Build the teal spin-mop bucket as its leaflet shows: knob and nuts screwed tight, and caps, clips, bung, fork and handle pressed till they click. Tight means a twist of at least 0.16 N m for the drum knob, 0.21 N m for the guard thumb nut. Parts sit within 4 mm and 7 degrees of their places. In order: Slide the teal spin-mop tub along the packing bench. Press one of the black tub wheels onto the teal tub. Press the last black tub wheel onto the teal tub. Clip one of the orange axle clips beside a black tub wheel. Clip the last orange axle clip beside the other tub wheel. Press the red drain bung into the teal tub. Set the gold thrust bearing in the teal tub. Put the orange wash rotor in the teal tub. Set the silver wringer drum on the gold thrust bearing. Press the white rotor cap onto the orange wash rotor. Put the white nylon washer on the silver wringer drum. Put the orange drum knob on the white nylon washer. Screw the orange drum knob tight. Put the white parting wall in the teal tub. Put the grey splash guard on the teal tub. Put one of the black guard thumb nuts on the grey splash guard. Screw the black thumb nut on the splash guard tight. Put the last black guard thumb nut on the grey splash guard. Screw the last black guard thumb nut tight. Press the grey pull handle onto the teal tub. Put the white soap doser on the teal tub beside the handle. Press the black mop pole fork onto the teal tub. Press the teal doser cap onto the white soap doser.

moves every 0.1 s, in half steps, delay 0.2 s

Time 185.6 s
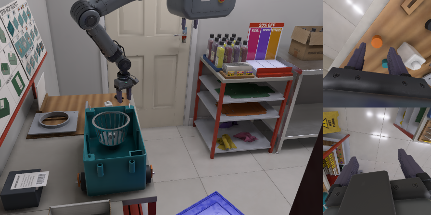C529 R556621764500600500585500552094e617523737 L457685597500600500425500434050e426562549

L501542501
L501548501
L500544500
L500536500
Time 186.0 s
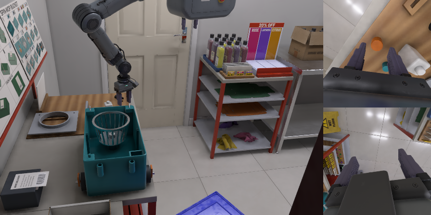C529 R556621764500600500585500552094e617523737 L457691597500600500425500434050e428566549

L500524500500500500469
L500510500
hold
L500500500
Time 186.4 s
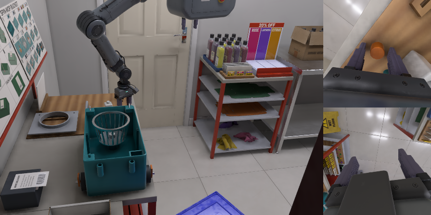C529 R556621764500600500585500552094e617523737 L457699597500600500425500434050e431572550

hold
hold
hold
hold
